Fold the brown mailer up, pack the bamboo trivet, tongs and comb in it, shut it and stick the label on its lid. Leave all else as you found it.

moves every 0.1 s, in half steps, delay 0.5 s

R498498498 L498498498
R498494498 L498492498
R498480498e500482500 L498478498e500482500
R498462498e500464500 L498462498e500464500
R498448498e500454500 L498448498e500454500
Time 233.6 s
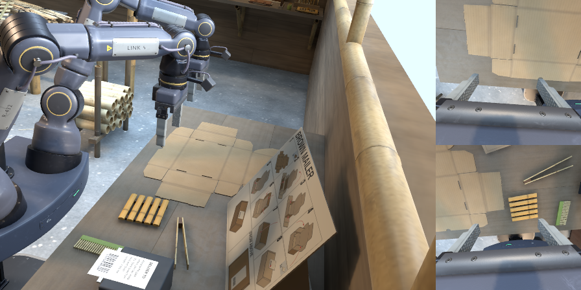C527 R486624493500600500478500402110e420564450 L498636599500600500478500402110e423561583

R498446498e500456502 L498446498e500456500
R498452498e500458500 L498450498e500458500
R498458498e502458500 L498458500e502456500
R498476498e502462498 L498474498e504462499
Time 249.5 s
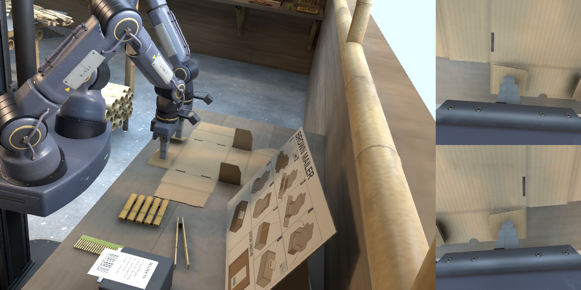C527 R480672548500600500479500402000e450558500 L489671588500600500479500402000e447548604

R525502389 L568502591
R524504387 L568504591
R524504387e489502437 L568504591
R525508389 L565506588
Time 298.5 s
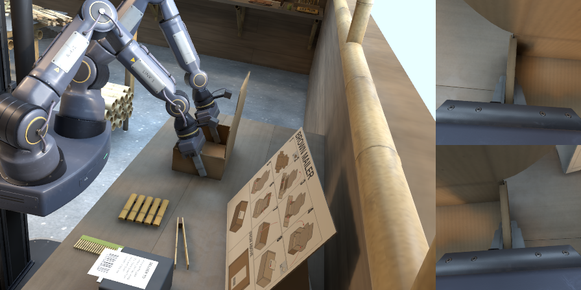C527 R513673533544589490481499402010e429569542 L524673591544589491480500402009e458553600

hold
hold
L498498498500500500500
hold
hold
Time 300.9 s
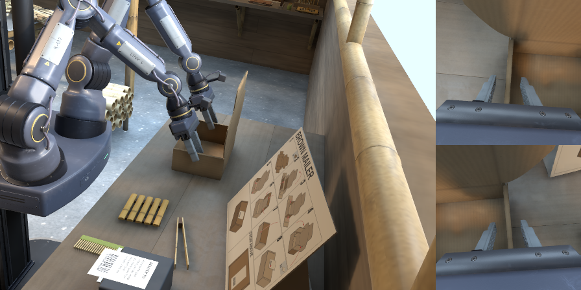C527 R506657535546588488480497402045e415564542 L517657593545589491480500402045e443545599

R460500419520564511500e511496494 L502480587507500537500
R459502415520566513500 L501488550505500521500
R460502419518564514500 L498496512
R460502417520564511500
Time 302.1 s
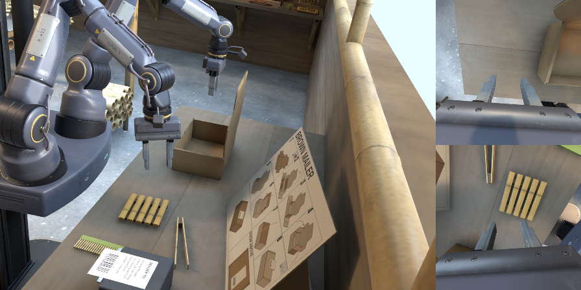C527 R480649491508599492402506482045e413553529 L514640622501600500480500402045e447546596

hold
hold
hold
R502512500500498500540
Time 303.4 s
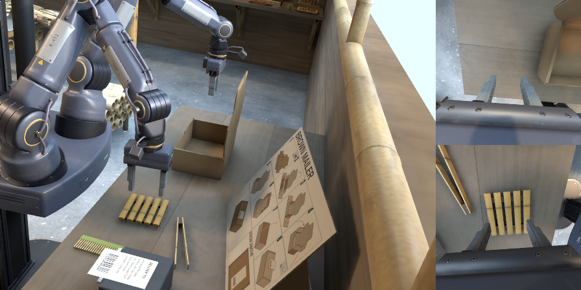C527 R476659481501600500401501513067e429555523 L514640621501600500480500402045e447547596

R498520500
R498512500
R498506500
hold
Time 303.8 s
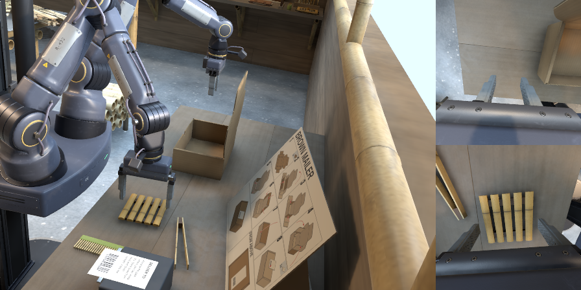C527 R476669481500600500401500513110e435557522 L514640621501600500480500402045e447547596

hold
R500500498500500500479
hold
hold
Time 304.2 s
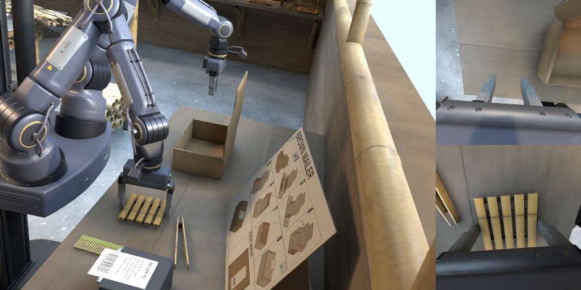C527 R476674481500600500401500513110e439559521 L514640621501600500480500402045e447547596

R498498498
hold
hold
R498496498
R498480498e487496510
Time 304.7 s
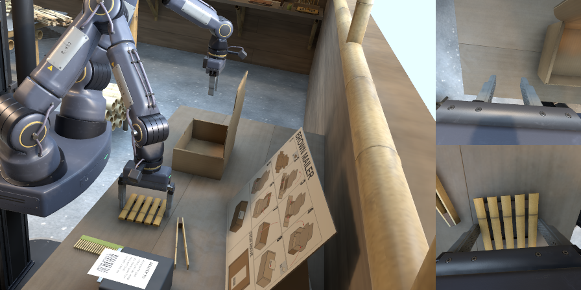C527 R476674481500600500401500513110e439559521 L514640621501600500480500402045e447547596

R498458500
R498426500
R500404502
R507398519e430482522
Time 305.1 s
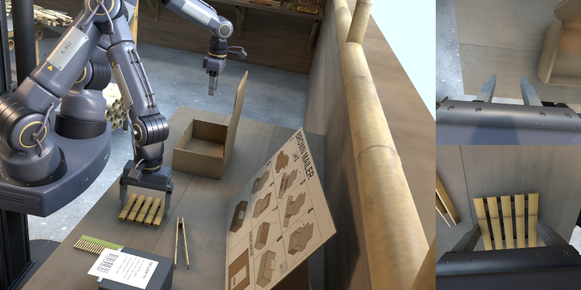C527 R476674481500600500401500513102e439559521 L514640621501600500480500402045e447547596

R516412542500498500500e442496531
R528440569500490500500
R537468592500478500500
R541490601500462500500
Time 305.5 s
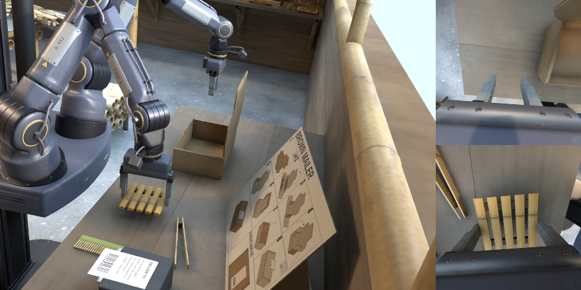C527 R476663481501600500401501513102e433556523 L514640621501600500480500402045e447547596

R543496601500450500500
R543498601502446500500e507514517
R543498603502444500500
R541498603502446500500
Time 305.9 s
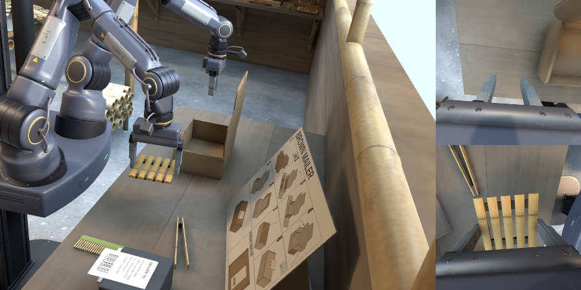C527 R480647491501600500400501508102e420554528 L514639621501600500480500402045e447547596

R541498601502446500500
R541498601502446500500e527524516 L498498498
R543498603502444498500e531528520
R541500599502446498500e535532517
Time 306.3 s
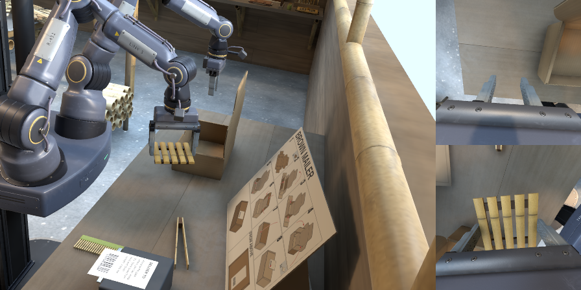C527 R490646513500600499404500473102e419557532 L514640621501600500480500402045e447547596

R541500599502446500500e540536514
R543504601502446500500
R543508601502446500500
R541516599502446500500
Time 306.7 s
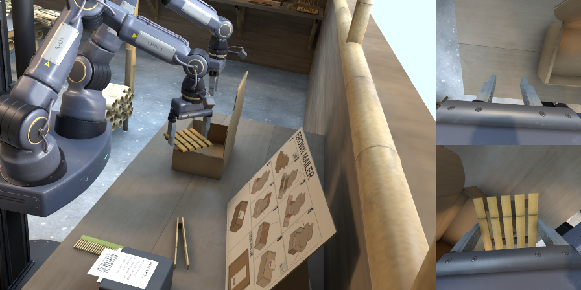C527 R499646535500600500422500438102e424561536 L514640622501600500480500402045e447547596

R537520592502448500500
R522516555502468500500
hold
R500498500
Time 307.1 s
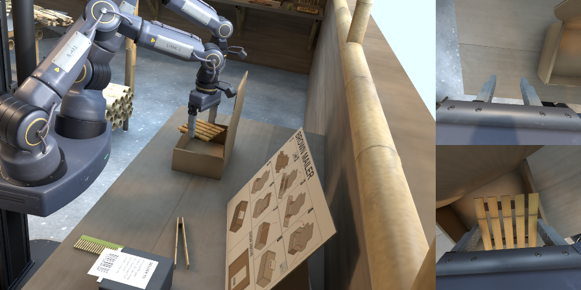C527 R508647556500600500452500412102e432569539 L514640622501600500480500402045e447547596

hold
hold
R506530497
R512562496500500498500
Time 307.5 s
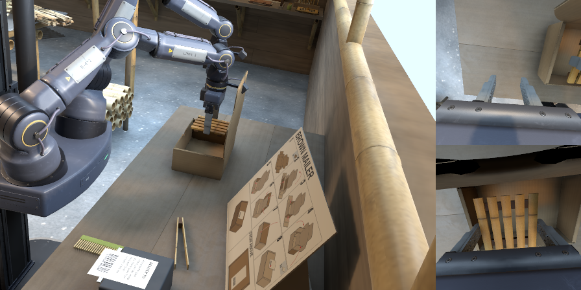C527 R514651572499600501480500402102e443580541 L514640622501600500480500402045e447547596

R509584495e515542518
R502580498
R498566498
R498544498
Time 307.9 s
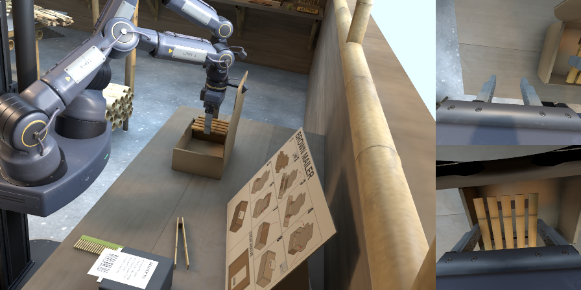C527 R515651572500600501479501402102e443580541 L514640622501600500480500402045e447547596

R498528498
R498516500
R498506498
hold
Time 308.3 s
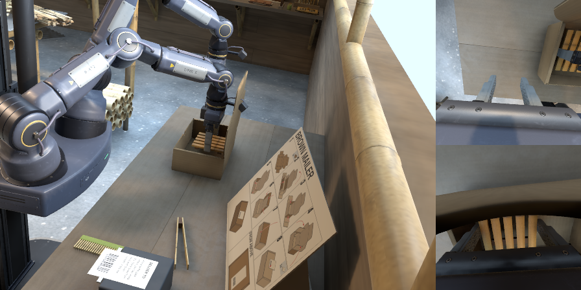C527 R516668572500600501479501402102e445587544 L514640622501600500480500402045e447546596

R498504498
hold
R498498498500500500500
hold
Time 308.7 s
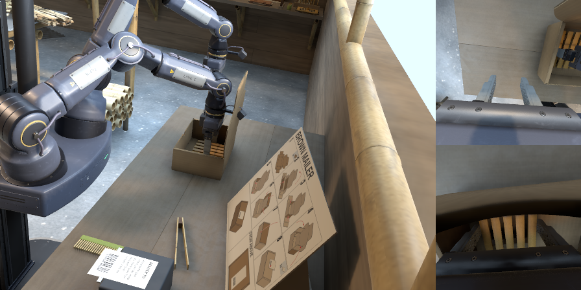C527 R517673572501600500479500402102e446590545 L514640622501600500480500402045e447546596

hold
hold
R498498498500500500510
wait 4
R498478498
R498450500502500500500
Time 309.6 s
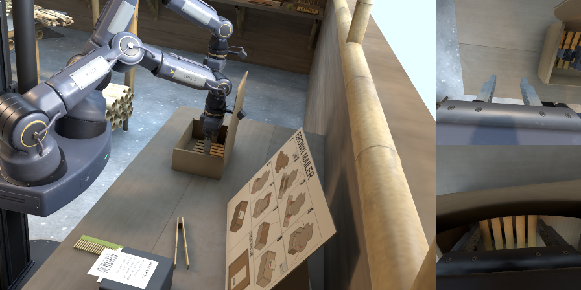C527 R517673572501600500479500402102e446590545 L514640622501600500480500402045e447546596

R496418501
R492402497
R483400480
R473414455
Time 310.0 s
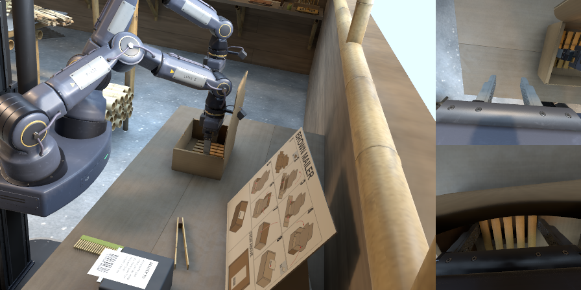C527 R517673571500600500479500402110e446590545 L514640622501600500480500402045e447546596

R463442428e455434480
R455470412e450436479
R451490400e454440474
R451496396e459444468
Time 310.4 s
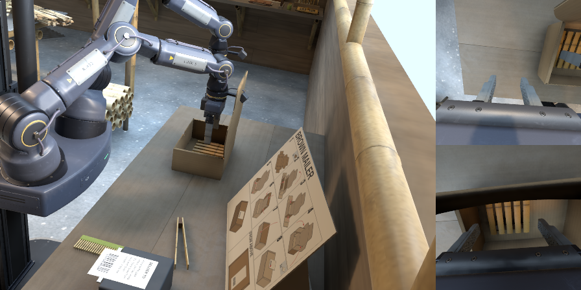C527 R516656571501600501480501402110e444583542 L514640622501600500480500402045e447546596

R453500398e465450465
R453500400e468456462
R451500398498502500500e470458460
R451498400e472462460
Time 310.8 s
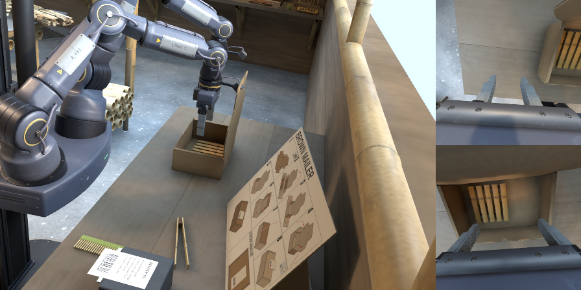C527 R508646556501600501479501402110e435569538 L514640622501600500480500402045e447546596

R451498398e475464455
R453500400e477468453
R454500402500502500500e479470452
R453498400
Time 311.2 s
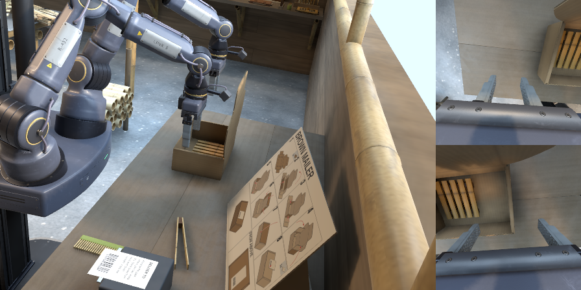C527 R500646538501600501479502402110e427558530 L514640622501600500480500402045e447547596

R451498398498502500500
R453500398498502502500
R453500398
R453500400500502500500e482482448
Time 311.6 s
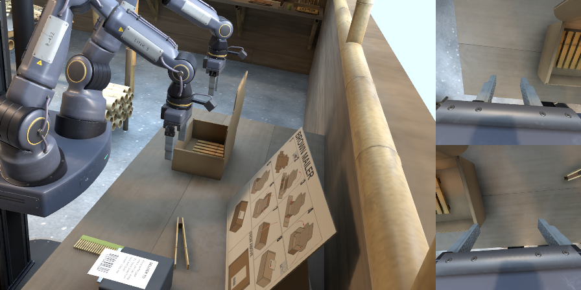C527 R489646515501600501479501402110e421550520 L514640621501600500480500402045e447547596

R454500402
R451498398498502500500
R453500400498502500500
R453502400
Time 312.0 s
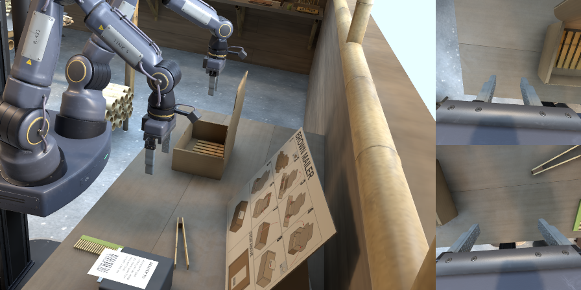C527 R479646494500600501477501403110e416544508 L514640622501600500480500402045e447547596

R453508400498502500500
R454516402e499498452
R456528403498502500500e511502452
R459536409e521506449
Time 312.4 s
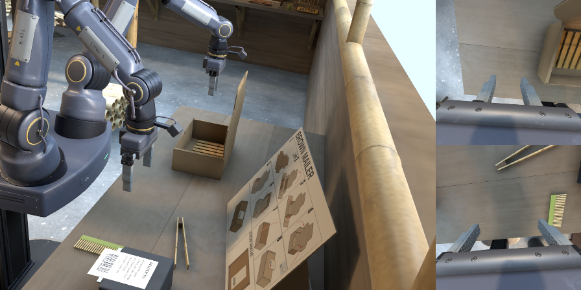C527 R470646473500600501476501403110e412540496 L514640621501600500480500402045e447547596

R471528439
R486512472
hold
hold
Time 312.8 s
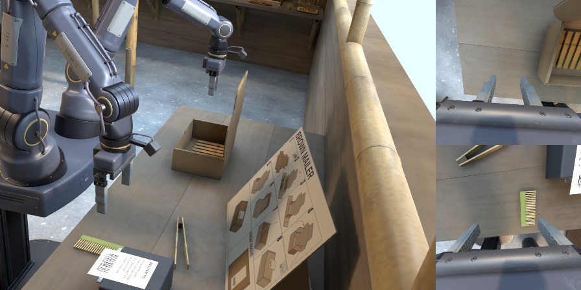C527 R461648455500600501475501403110e409539483 L514640621501600500480500402045e447547596

R502536500500500500460
R502572500500498500500
R502580500
R500564500
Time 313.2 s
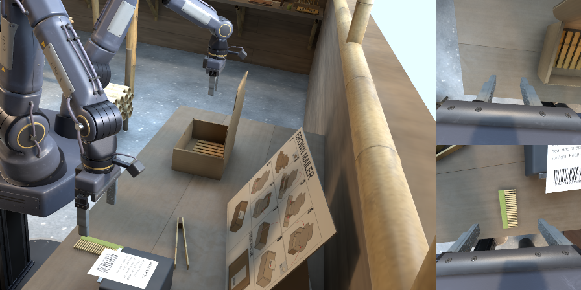C527 R455654442500600501475501403110e412539475 L514639621501600500480500402045e447547596

R498546500
R498532500
R498522500
R498516500
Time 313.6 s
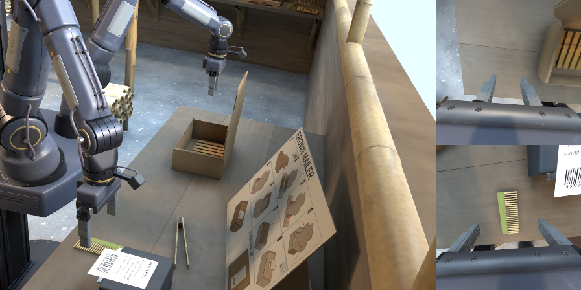C527 R456663442500600501476501403103e419541474 L514640621501600500480500402045e447547596

R498508500
hold
hold
R500500500500498500464
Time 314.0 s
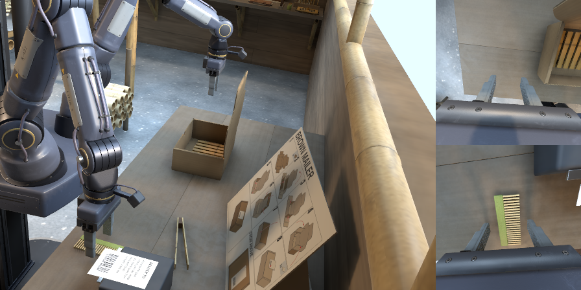C527 R456673442500600501476501403070e430545470 L514639621501600500480500402045e447546596

hold
R498498500
R498498500
hold
hold
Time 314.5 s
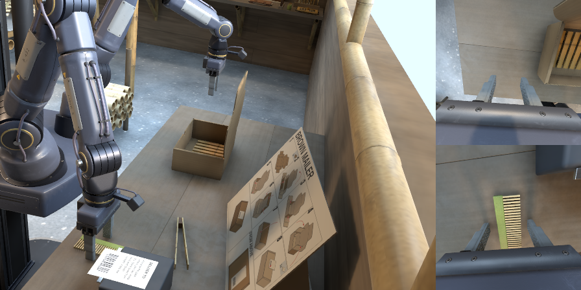C527 R456674442500600501476501403070e431546469 L514640621501600500480500402045e447547596

R498498500
R498482500
R498460500
R500428500e438472529
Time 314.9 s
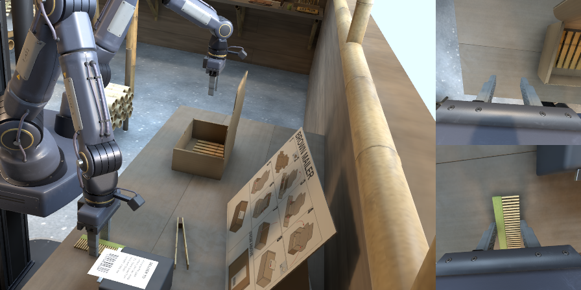C527 R456674442500600501477501403043e431546469 L514640621501600500480500402045e447547596

R500406502e414468533
R507400517e410474531
R515406534e422482535
R529432561
R540464583
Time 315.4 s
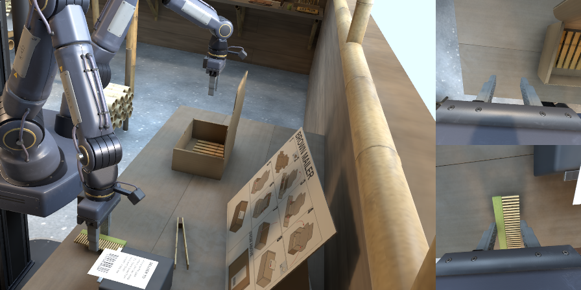C527 R456669442500600501476501403043e428544470 L514640621501600500480500402045e447547596

R546486594
R546494598
R548498598
R546500598
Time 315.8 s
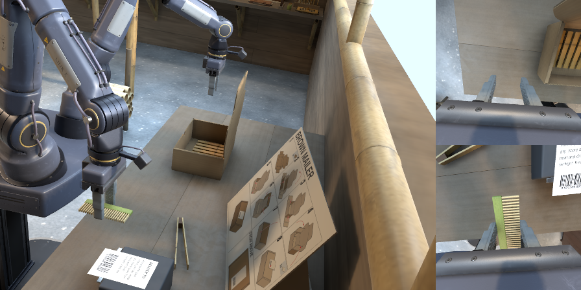C527 R459649447501600501477501403043e410539477 L514639621501600500480500402045e447547596

R549500600502498498500e527514561
R548498598e525516561
R548498598e527520561
R548498598502498500500
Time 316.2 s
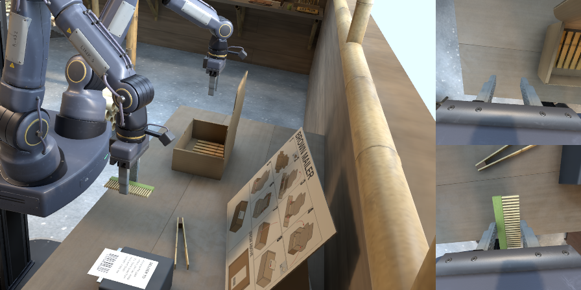C527 R468646467500600500476500403043e411539489 L514640621501600500480500402045e447547596

R548498598
R548498598
R546498596
R548498598e528536557
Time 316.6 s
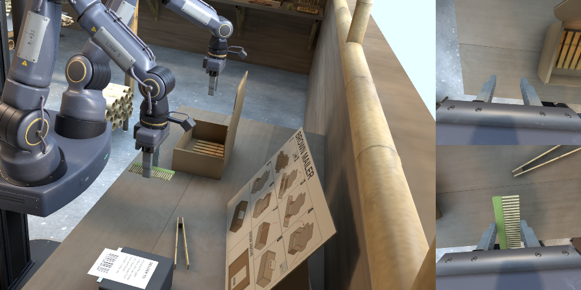C527 R479646487500600500477500403043e416542501 L514640621501600500480500402045e447546596

R548500596500498500500
R548500596
R548504594502498498500
R546508592
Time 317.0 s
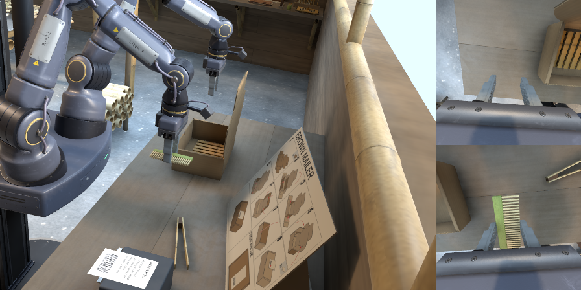C527 R489646508500600500478500402043e421547513 L514640622501600500480500402045e447546596

R546516592e539554545
R545522590
R528516557502498500500
R509506523
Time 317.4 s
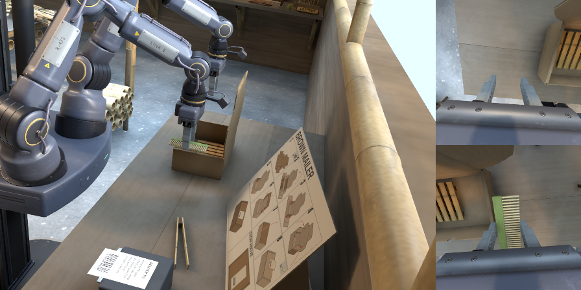C527 R500646529500600500479500402043e427555524 L514640622501600500480500402045e447547596

R500498500
hold
R500500498
R506526497
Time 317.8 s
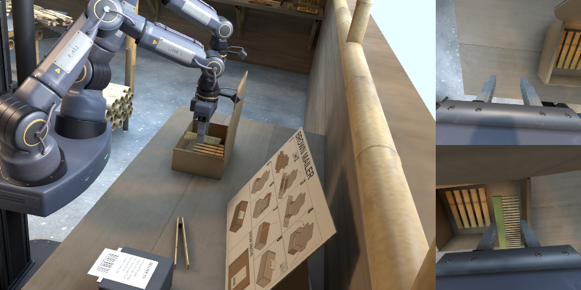C527 R509650548500600500479500402043e435565533 L514640622501600500480500402045e447547596

R512558496
R509580495
R503584495
R498568498e517532518
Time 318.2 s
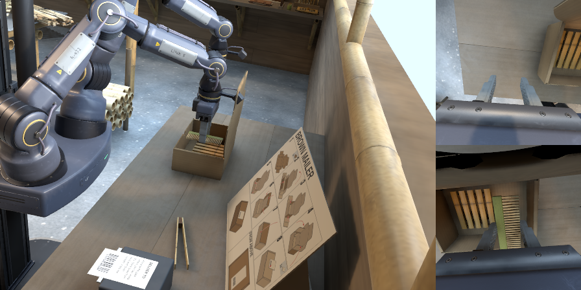C527 R510651549500600501480501402043e436567534 L514640622501600500480500402045e447547596

R498548498
R498528498
R498518498
hold
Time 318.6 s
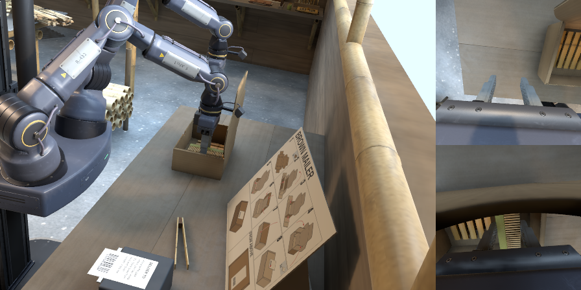C527 R512664548500600501480501402043e441571535 L514640622501600500480500402045e447547596

R498502498
hold
hold
R498500498500500500512
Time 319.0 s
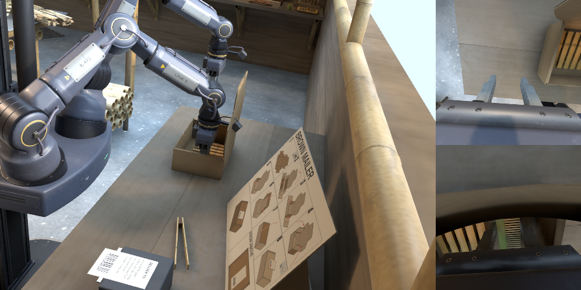C527 R512673548500600501480501402043e443576538 L514640622501600500480500402045e447546596

hold
hold
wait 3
R500484500
R500458500
